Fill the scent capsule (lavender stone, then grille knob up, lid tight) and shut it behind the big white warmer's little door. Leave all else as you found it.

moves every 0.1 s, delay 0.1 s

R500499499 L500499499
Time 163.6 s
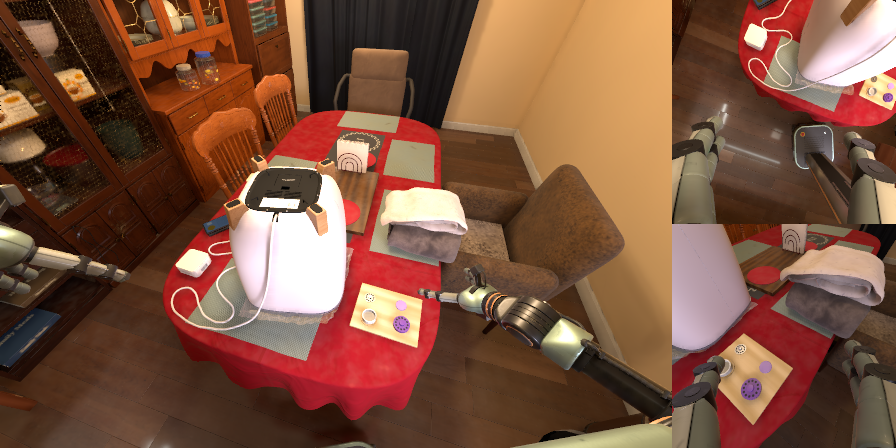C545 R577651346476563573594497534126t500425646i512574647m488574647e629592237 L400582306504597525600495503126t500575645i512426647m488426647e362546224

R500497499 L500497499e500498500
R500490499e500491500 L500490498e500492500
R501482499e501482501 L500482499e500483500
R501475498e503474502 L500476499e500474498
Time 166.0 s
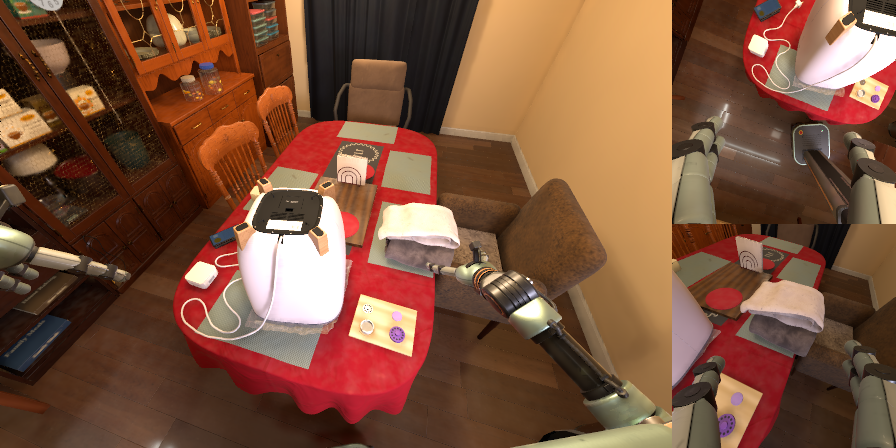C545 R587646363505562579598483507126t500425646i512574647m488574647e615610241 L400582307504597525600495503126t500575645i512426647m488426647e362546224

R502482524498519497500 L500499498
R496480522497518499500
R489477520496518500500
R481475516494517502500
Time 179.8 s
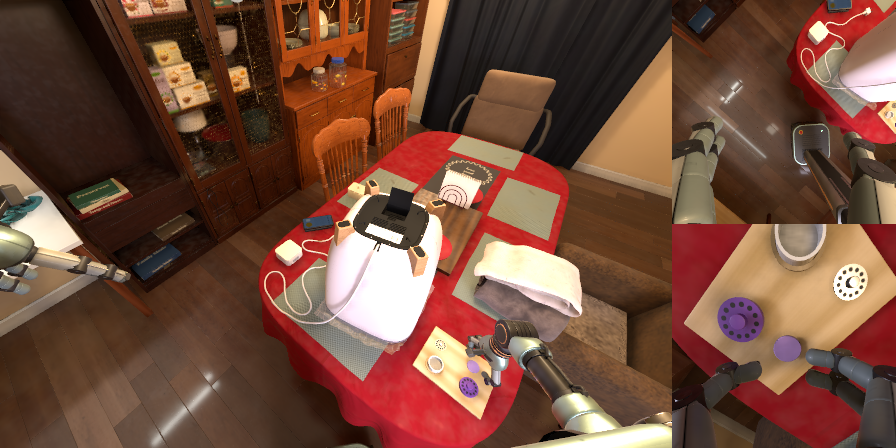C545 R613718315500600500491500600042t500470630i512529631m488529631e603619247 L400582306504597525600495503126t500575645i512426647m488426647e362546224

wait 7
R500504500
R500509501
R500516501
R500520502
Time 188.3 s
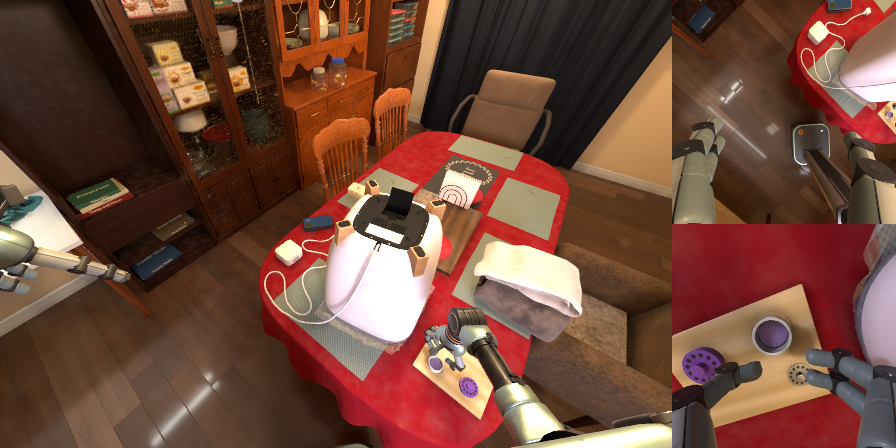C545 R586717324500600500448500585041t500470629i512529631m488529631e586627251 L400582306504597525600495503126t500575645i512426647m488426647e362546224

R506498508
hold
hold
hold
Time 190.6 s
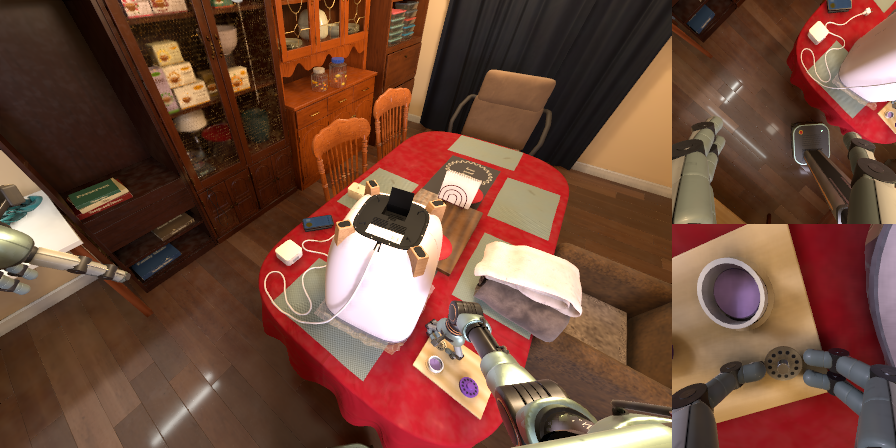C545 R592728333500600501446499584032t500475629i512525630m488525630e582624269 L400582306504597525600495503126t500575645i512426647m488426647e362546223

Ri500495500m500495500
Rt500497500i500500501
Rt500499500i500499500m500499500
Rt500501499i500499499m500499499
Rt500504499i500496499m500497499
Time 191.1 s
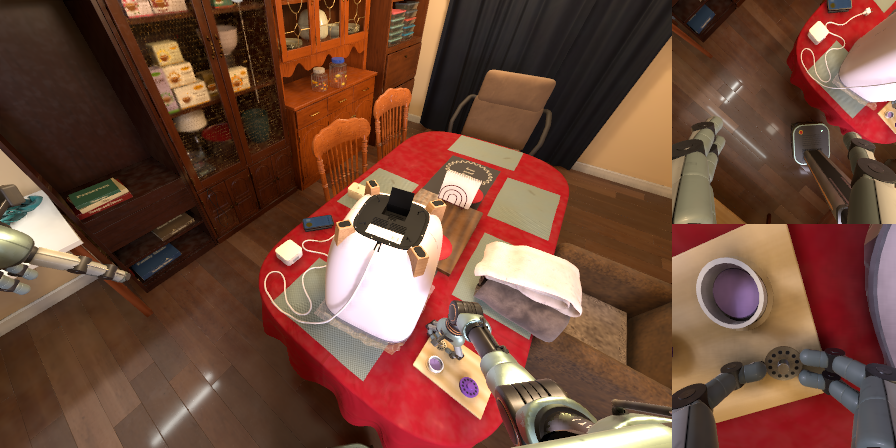C545 R592728334500600501446499584031t500474629i512523630m488522630e582624269 L400582306504597525600495503126t500575645i512426647m488426647e362546223

Rt500504499
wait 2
R500499498
R500497497
R500492497
R499486496500499500500
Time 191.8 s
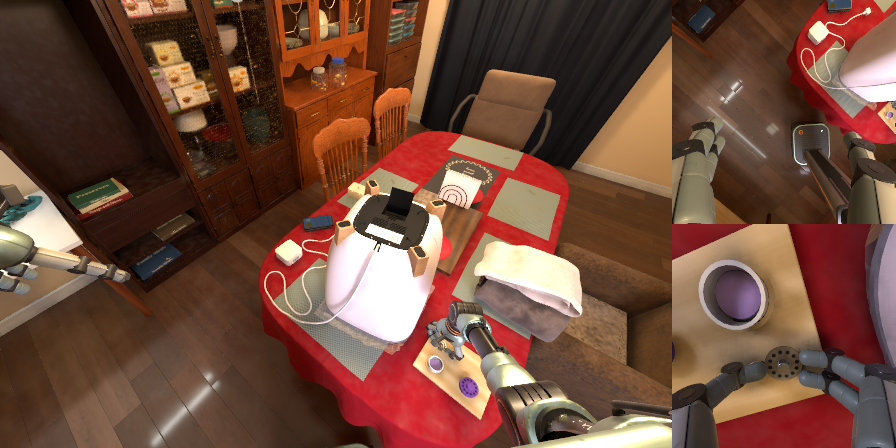C545 R591728333500600500446500584030t500474629i512522630m488522630e582625266 L400582306504597525600495503126t500575645i512426647m488426647e362546223

R497483492500496500500
R495483489500493500500
R493487486500490500500
R492492485500487500500
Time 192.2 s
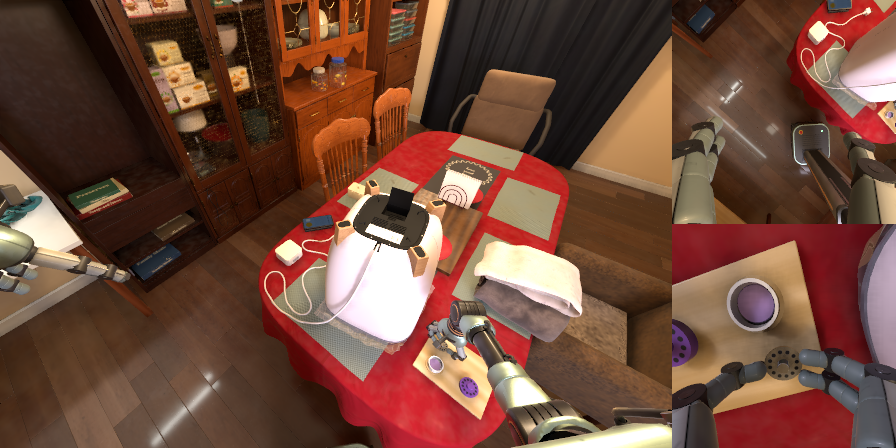C545 R590721330500600500441500580030t500474629i512522630m488522630e585626258 L400582306504597525600495503126t500575645i512426647m488426647e362546223

R491497483500483500500
R491499483500482500500
R492500483499484500500
R493499486499486500500
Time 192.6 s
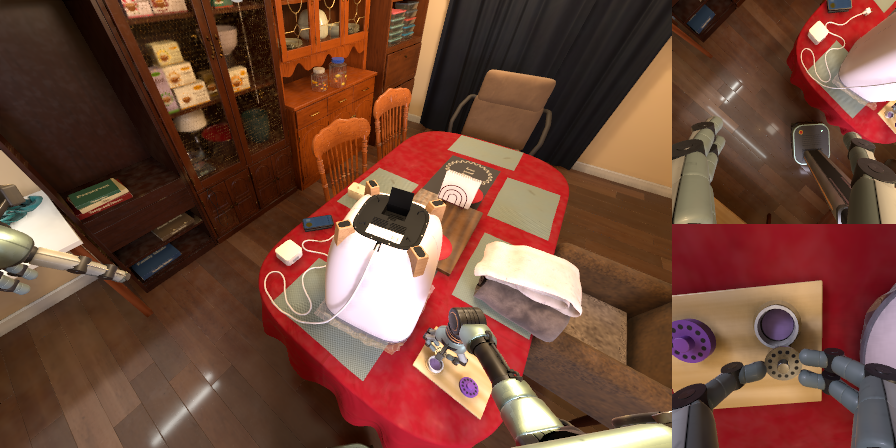C545 R586720323500600500424500564030t500474629i512522630m488521630e585627250 L400582306504597525600495503126t500575645i512426647m488426647e362546223

R495499491500490500500
R497500494500494500500
hold
hold
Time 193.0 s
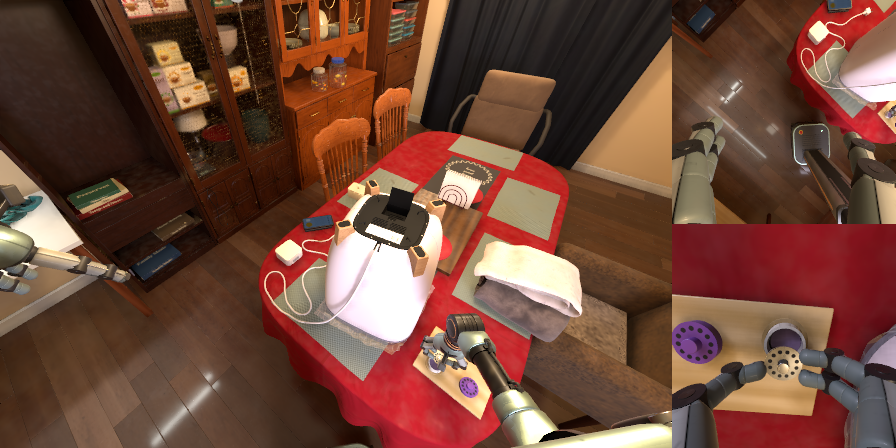C545 R584720320500600500416501554030t500474629i512522630m488521630e584628248 L400582306504597525600495503126t500575645i512426647m488426647e362546224

hold
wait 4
R500500498
R498501497
R496503495
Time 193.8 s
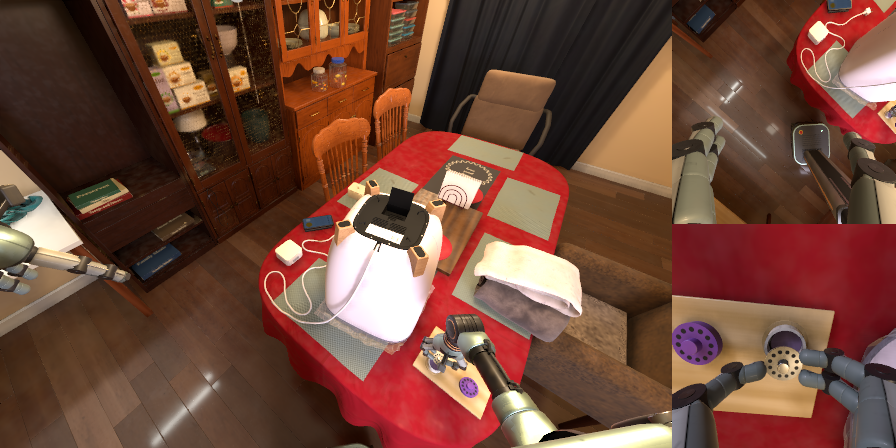C545 R583720319500600499416501554030t500474629i512522630m488521630e584628248 L400582306504597525600495503126t500575645i512426647m488426647e362546223

R496504495
R497505495
R498505496
R500504497
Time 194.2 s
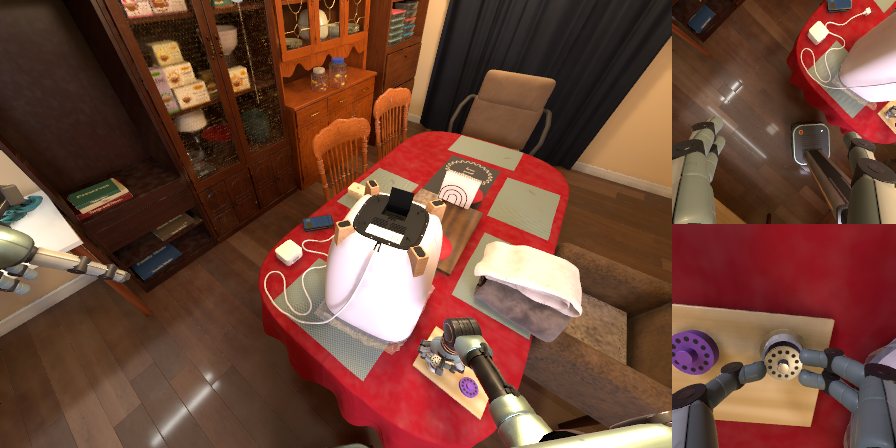C545 R582723318500600499416501554030t500474629i512522630m488521630e583628247 L400582306504597525600495503126t500575645i512426647m488426647e362546224

R501503499
hold
Rt500503499i500498499m500498499
R500499499t500501500i500499500m500499500
Rt500499500i500501500m500501500
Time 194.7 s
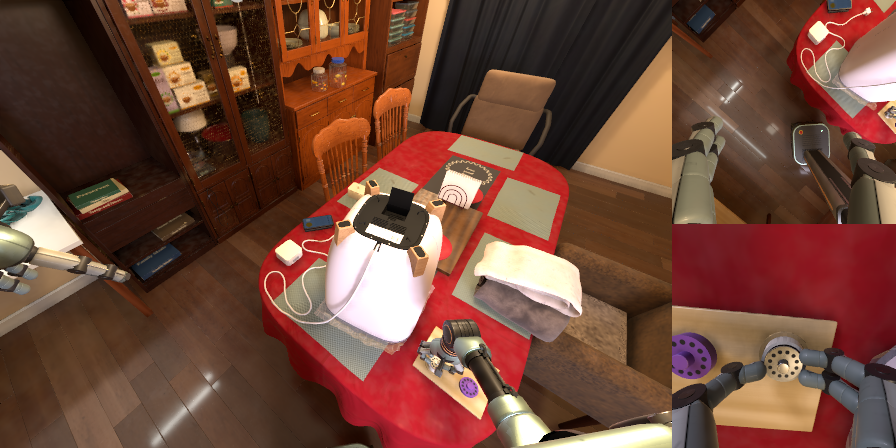C545 R582723318500600500416501554030t500474629i512522630m488521630e582628247 L400582306504597525600495503126t500575645i512426647m488426647e362546223

Rt500498500i500502500m500502500
Rt500496500i500504500m500504500
Rt500498500i500504500m500505500
hold
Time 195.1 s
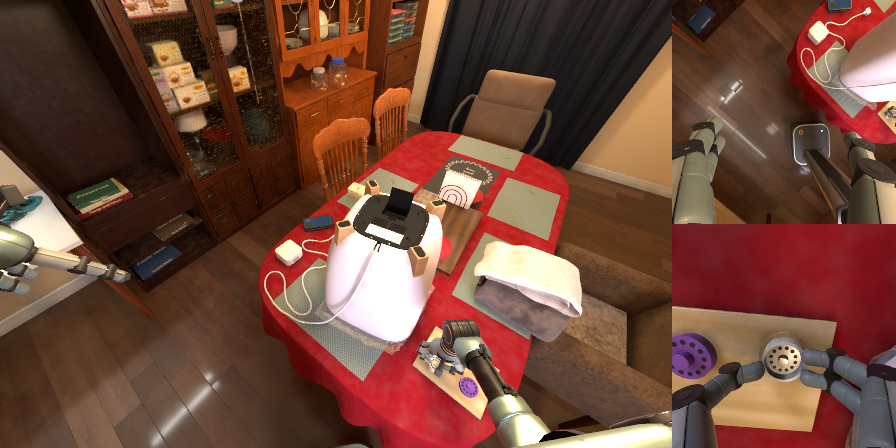C545 R582723318500600499416501554036t500472629i512526631m488525631e582628247 L400582306504597525600495503126t500575645i512426647m488426647e362546224

hold
hold
hold
R501497499
R502495498t500505500i500496500m500496500
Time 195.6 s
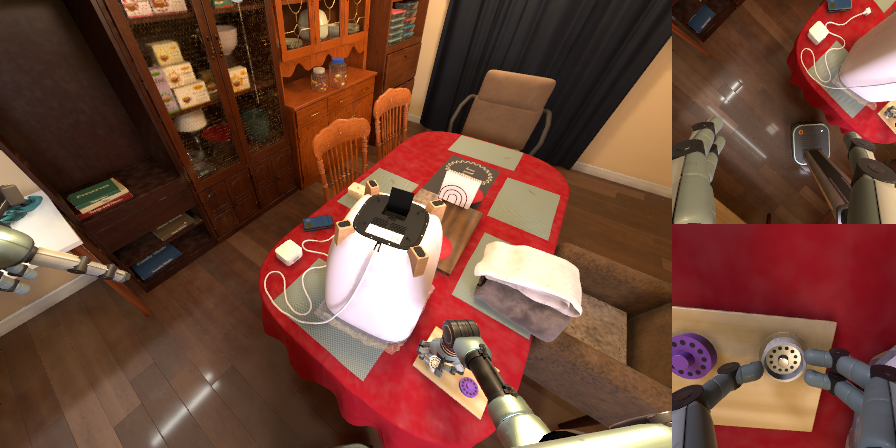C545 R582723318500600499416501554038t500472629i512527631m488527631e582628247 L400582306504597525600495503126t500575645i512426647m488426647e362546223

R505492496501499500500i500499500m500499500
R509489493t500506499i500497499m500497499
R512487491500496500500t500499500i500499500m500499500
R515488489500493500500t500500499i500498499m500498499
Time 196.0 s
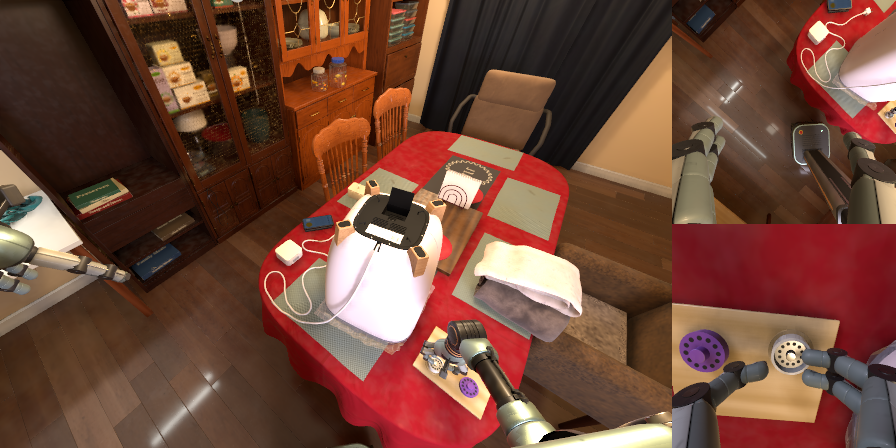C545 R584720316501600500415500553030t500477629i512525630m488525630e585628244 L400582306504597525600495503126t500575645i512426647m488426647e362546223

R517491488500490500500t500501499i500497499m500497499
R517495487500487500500t500499500i500499500m500500501
R516498487500484501500t500501500i500498500m500499500
R516499488500483501500t500499501i500500501m500500501
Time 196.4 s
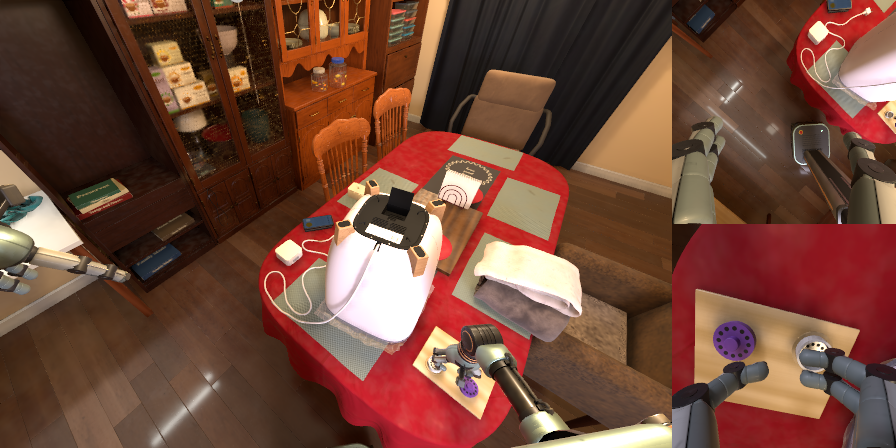C545 R592717310500600500407500536029t500476629i512523630m488523630e594624238 L400582306504597525600495503126t500575645i512426647m488426647e362546224

R515499489500483500500t500502500i500499500m500498500
R514499489500483500500t500501500m500499500
R512499491500485500500i500500501
R510500492500489500500
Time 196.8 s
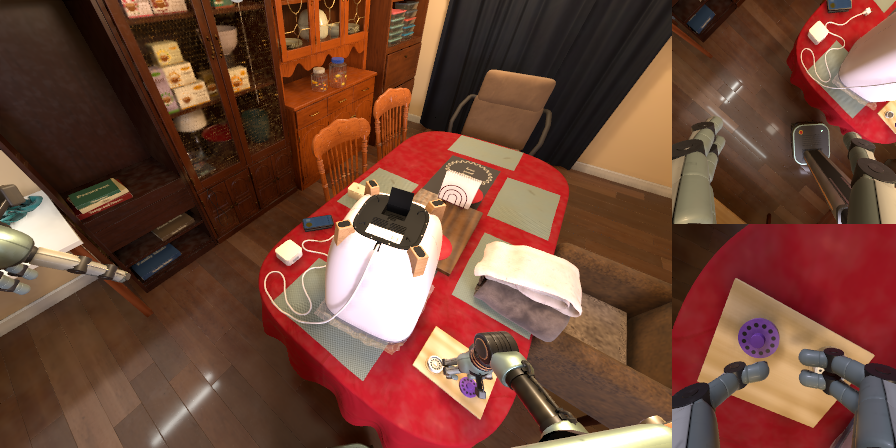C545 R597716306500600500401500512028t500477629i512522630m488522630e599621236 L400582306504597525600495503126t500575645i512426647m488426647e362546224

R507500495500492500500
R505499496500495500500t500500501
hold
hold
